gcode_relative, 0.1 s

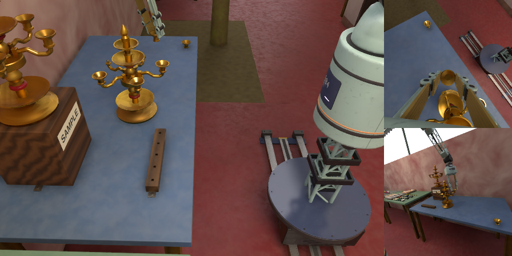R 792 -225 286, -18 -19 -96, -75 66 1, 49. Base. Camera 595 912 784, 3 -74 -67, -100 -4 0

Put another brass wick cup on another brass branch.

G91 G1 X1.3 Y1.4 Z-1.0 A0.0 B0.0 C0.0 S39.3
